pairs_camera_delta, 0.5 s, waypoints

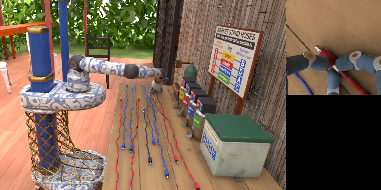R 103 -30 1775, -8 51 86, -1 86 -51, 10, tips 0 -14 131, 11 6 132, -10 6 133. Base. Camera 606, 7 -93 -36

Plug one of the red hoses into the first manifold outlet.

position x=+1 y=-17 z=-8 rotation rx=-0.1 ry=+0.0 rz=+0.0 grip=-10 thumb thumb_x=+0 thumb_y=+4 thumb_z=-2 index index_x=-9 index_y=-4 index_z=-5 middle middle_x=+9 middle_y=-4 middle_z=-7 | base forward=+0 left=+0 turn_left=+0.0
